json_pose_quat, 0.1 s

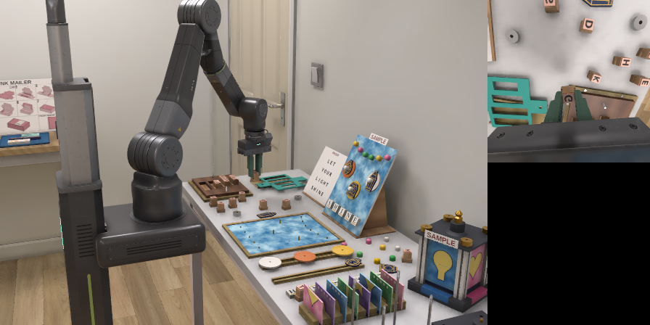R 437 186 89, 0 0 -100, -97 -25 0, 19. Base. Camera -217 -1478 653, 33 90 -28, 94 -35 -1
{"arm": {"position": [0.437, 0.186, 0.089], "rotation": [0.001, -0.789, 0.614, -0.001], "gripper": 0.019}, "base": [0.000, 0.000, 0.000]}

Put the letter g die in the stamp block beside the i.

{"arm": {"position": [0.402, 0.226, 0.095], "rotation": [0.000, -0.765, 0.644, -0.001], "gripper": 0.000}}
